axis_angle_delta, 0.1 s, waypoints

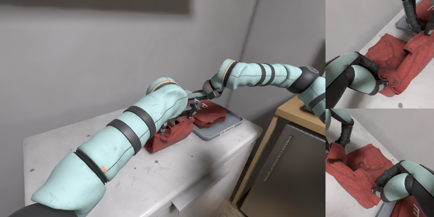R 578 -53 127, -5 16 -99, 99 13 -3, 0, tips 15 37 102, 17 50 106, 5 48 105. L 580 72 112, -5 -16 -99, -99 15 3, 0, tips 14 -35 103, 18 -47 104, 3 -48 104. Base. Camera 256 325 447, 67 -53 -51, -60 -80 5

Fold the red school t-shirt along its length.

right position: -0.2 0.0 0.0; rotation: 0.37 -0.92 -0.12 0.5; thumb: 0.3 2.8 -1.8; index: -0.1 -2.6 -1.3; middle: -0.1 -1.2 -0.7
left position: -0.1 0.1 0.0; thumb: 0.1 -1.6 -0.7; index: -0.1 1.2 -0.5; middle: 0.1 0.2 -0.1
base: 0.6 0.0 0.0
